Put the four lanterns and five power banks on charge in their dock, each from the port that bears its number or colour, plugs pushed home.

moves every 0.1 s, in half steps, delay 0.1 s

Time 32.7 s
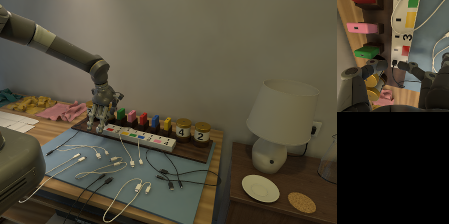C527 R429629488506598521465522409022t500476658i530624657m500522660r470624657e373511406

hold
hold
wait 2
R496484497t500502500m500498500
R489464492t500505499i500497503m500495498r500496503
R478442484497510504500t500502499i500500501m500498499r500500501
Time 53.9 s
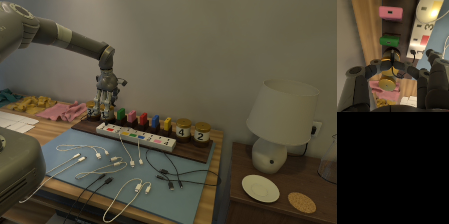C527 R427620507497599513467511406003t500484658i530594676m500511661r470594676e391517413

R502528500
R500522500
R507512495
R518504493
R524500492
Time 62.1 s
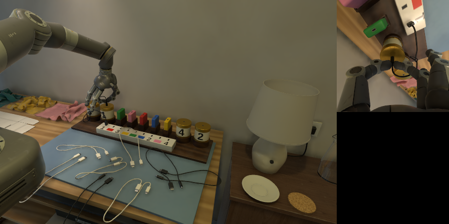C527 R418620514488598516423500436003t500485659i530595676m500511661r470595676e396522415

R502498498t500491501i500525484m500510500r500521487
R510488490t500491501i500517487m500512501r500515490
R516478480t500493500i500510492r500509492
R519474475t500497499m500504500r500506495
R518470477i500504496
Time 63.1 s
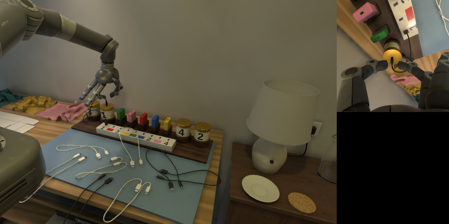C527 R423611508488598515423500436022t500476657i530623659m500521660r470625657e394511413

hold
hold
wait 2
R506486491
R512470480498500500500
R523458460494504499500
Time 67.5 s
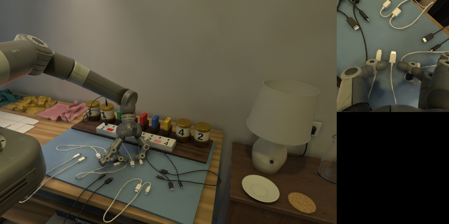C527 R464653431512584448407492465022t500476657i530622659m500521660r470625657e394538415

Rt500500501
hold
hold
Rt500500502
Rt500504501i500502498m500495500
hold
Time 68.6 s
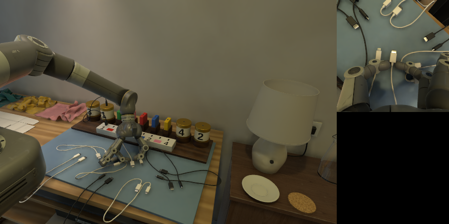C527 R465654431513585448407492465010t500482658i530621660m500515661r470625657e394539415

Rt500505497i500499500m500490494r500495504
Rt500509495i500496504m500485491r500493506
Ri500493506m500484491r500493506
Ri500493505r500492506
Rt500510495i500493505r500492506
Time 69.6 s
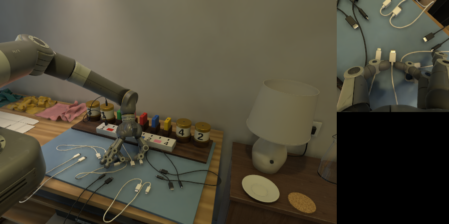C527 R464653431511585448407491465009t500481658i530606671m500514661r470620661e394538415

R500474498i500494503r500492506
R500464500i500494503r500492505
R500460500t500508496i500494503m500488494r500492505
R500464500t500506497i500495502m500492496r500492505
R500472500r500492505
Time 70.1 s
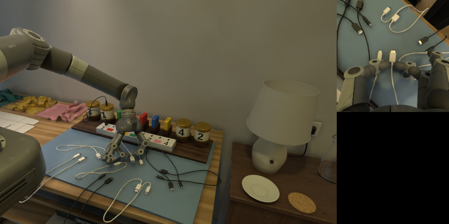C527 R464646431512585448407492465009t500481659i530597675m500514661r470609669e392533415

R500480500r500492505
R500488500r500491504
hold
hold
hold
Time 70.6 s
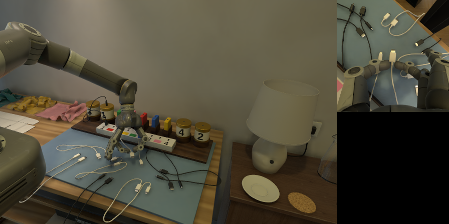C527 R464641431512585448407492465009t500481659i530594677m500514661r470595676e391530415

R500482502502498502500
R499462504505496505500
R499442508508494510500e491454494
R498428510510490514500e494438491
R498416514513486517500i500501500m500491495r500500501
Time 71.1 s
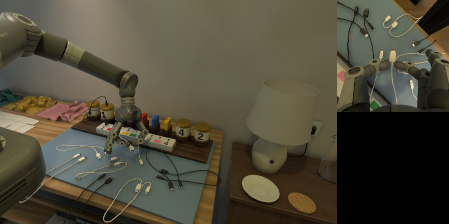C527 R464632432510587452409489461009t500481659i530594677m500514661r470595676e390523414

R495412517515484519500t500507496m500490494
R493418525517482519500t500508496m500488494
R491430537519482520500t500509495m500487493
R489444549519482518500t500510494m500485492
R486458554519480518500m500484491
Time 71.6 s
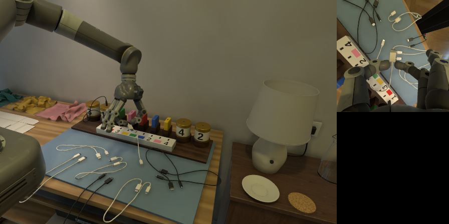C527 R462610440500595469419481444009t500481659i530595676m500514661r470595676e391501409

R483472562520480516500
R482482566520482516500
R482490566522480516500t500509494i500499500m500486492r500499500
R484494566524480514500t500510494m500485491
R482494568524480514500m500484491
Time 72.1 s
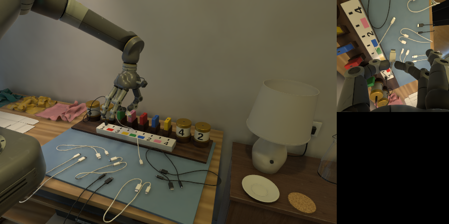C527 R457604459490599486435483426009t500481659i530594677m500514661r470594677e398494407

R482494568522480514500
R481494572524482512500i500501500
R481494574525482510500
R480496578525480510500
R477502583525480510500
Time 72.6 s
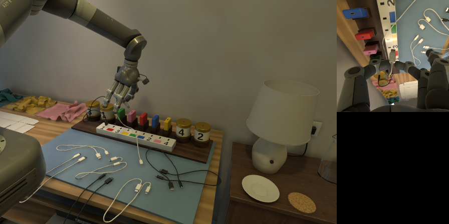C527 R451602479479598505452494412009t500481659i530595676m500514661r470594677e405494408

R479518584525484509500
R480538580523486506500
R481564560515490505500
R489580539510496502500
R497570518
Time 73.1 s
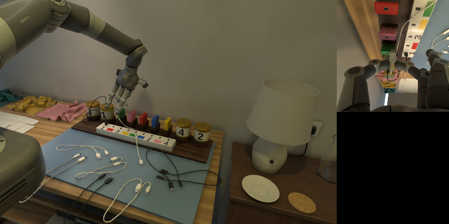C527 R445613499471594518465507407009t500481659i530595677m500514661r470594677e413505413

R502548502
R505528497502500500500
R505518497t500508495i500499500m500488493
R509512496t500506497m500492496
R513510494
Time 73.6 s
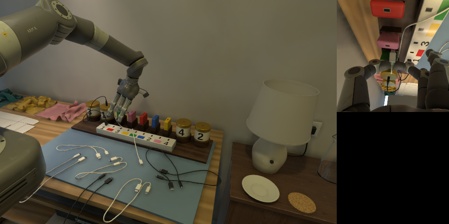C527 R446623501471594519465509407009t500481659i530594677m500514661r470594677e415514415

R516504493
R518500493
R515498495
R509498496
R504498499e496504501
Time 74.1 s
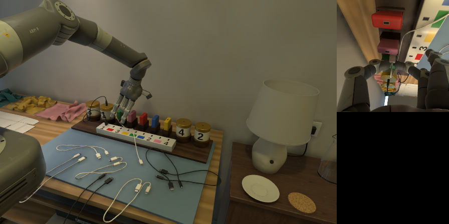C527 R450624499471594520465509407009t500481659i530594677m500514661r470594677e418514415

R500498498
R490498490
R477496482502500498500
R462494475504500499500
R449494468507500497500
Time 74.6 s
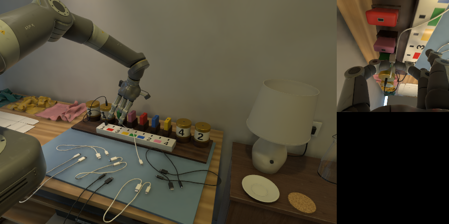C527 R446623496471593521465510407009t500481659i530594677m500514661r470594677e414512414

R444496463509500496500
R442498463509500496500
R447508466507500497500
R454518472505500497500i500501500
R472532485502500498500
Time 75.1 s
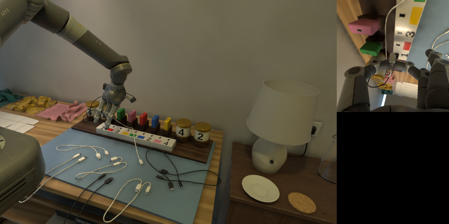C527 R432624487474592528465519408009t500481659i530594677m500514661r470594677e398500410

R489540496
R500536500
R502524502
R500510500
hold
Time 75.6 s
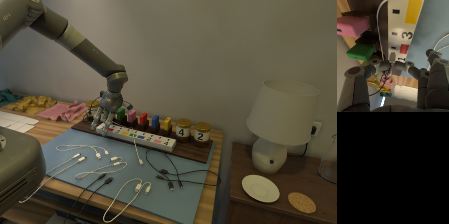C527 R429632486474592529466519408009t500481659i530595677m500514661r470594677e396503411

R500500500
hold
Rt500506496i500500499m500491495r500501499
Rt500508495m500488493
R500500500502500500500
Rm500487493
hold
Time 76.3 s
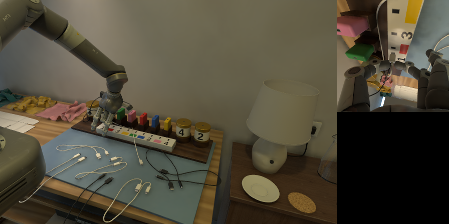C527 R429632486474592529465520408009t500481659i530594676m500514661r470595676e396503411

Ri500500501
Rr500500501
hold
hold
R506502499
R513504496500500498500
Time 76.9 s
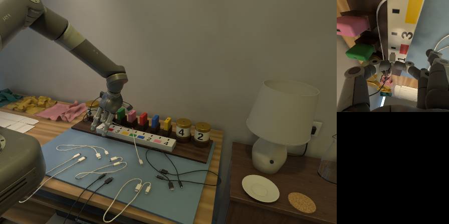C527 R429632486474592530465520408009t500481659i530595677m500514661r470595676e396503411

R517504497
R515504497
R506506499
R498506500
hold
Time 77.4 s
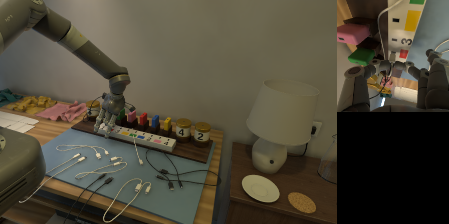C527 R432634485475592530466520408009t500481659i530595677m500514661r470595677e398504411

hold
hold
R500502502
R497504504
R496504501
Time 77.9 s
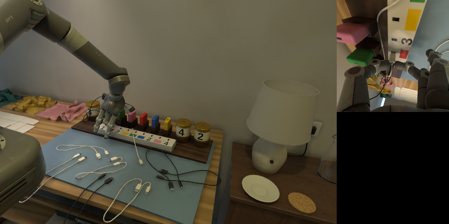C527 R432634485475592530466520408009t500481659i530595677m500514661r470595677e398505412

hold
R498504498
R500506498500500498500
R500506498496502489500
R500506498491504480500t500510494m500485491
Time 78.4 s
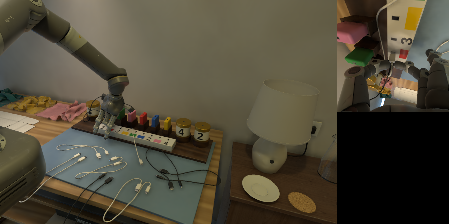C527 R431635485477593530466521408009t500481659i530595677m500514661r470595677e397505412

R500504500490506476500t500512493m500483490
R502506500488506474500t500513492m500480488e433528490
R506506499488506474500t500514491m500478486
R506506499490506474500t500516490m500476484
R502506502493504482500m500475484
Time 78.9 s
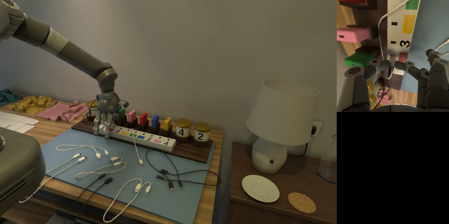C527 R432636485500598521466520408009t500482659i530595677m500514661r470595677e382510409

R497506504
hold
hold
R500512502t500522485i500501499m500467476r500500499
R502518502t500524483i500500499m500465472
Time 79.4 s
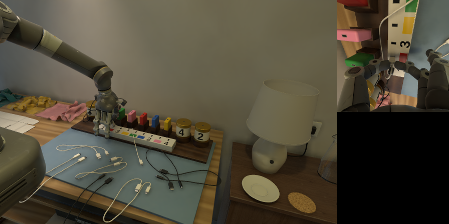C527 R432636485505598519466520408009t500482659i530595677m500514661r470595677e377513408

R502520500502500500500m500464472
R500524500
R500526500500500498500t500525482m500464473
R500530500
R500528502
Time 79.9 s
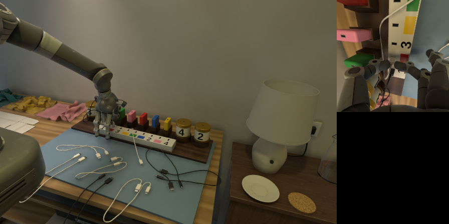C527 R432638486506597522466522409009t500481660i530595676m500513659r470595676e377514408

R500526502
R497526504
R495526503
hold
R500528502
R504528501498500502500
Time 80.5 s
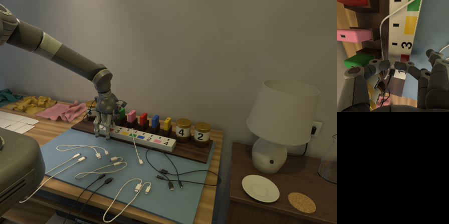C527 R432638486506597522466523409009t500481659i530595676m500513659r470595676e377515409

R508528499
hold
R506528499
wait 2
R504522501t500523484i500503499m500468479r500503499
R502514500t500513491i500512494m500482490r500514493
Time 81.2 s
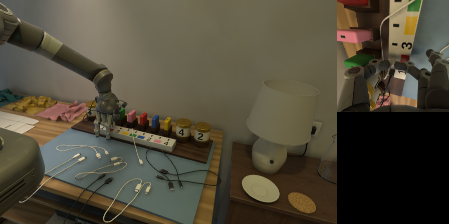C527 R433638486506597522466523409009t500481659i530595676m500513658r470595676e377515409

R500508502t500500497i500522488m500501499r500518490
R502500500t500496499i500521487m500508501r500521486
R513490496t500495499i500516489m500510502r500518487
R524480492i500511491r500511492
R528474489t500498500m500503501r500506495
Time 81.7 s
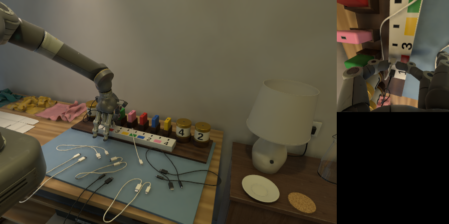C527 R434637486506598521466522409017t500478658i530618662m500519659r470618662e378514409

R528470489r500502498
R519470493
R511474496
R504484499
hold
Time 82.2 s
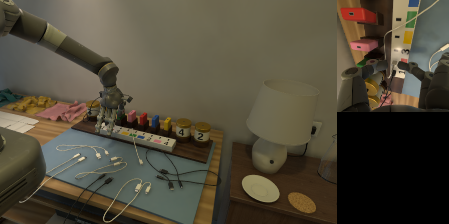C527 R440629484506598521466522409022t500476658i530624658m500522660r470624657e380508408

hold
hold
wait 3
R503484496t500502499i500501499m500498499r500500501
R505464493t500504499i500499501m500495498r500496504
R506442489t500502499i500501499m500498499r500499501
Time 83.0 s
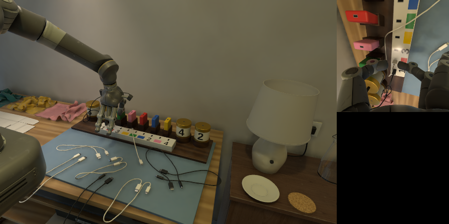C527 R440626483506598521466522408021t500477658i530623658m500521660r470625657e380507408

R509430483498502500500t500503499i500499501m500495498r500497502
R517420475494508501500t500499500i500502498m500502501r500502498
R527418464487516504500t500499501r500505496e501462484
R540432448481524503500m500503502r500503497e508474491
R548454435477528502500i500503497r500504496
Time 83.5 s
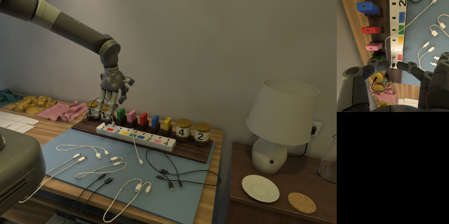C527 R445606476506599515458516411018t500478657i530622659m500520659r470623659e379495403

R554476426473532501500r500502498
R557492421472536499500
R557502421470538497500
R557508421468538494500
R556518423469538492500
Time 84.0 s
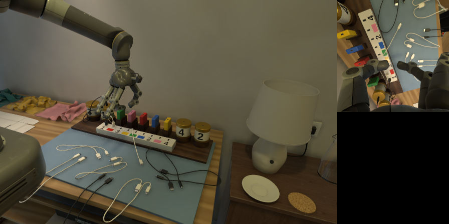C527 R460601454507599487431496428019t500478658i530622659m500520660r470625657e385493404

R553534428471538491500
R541558442472536489500
R530580457472534487500
R518594477474530485500
R508598489478526486500
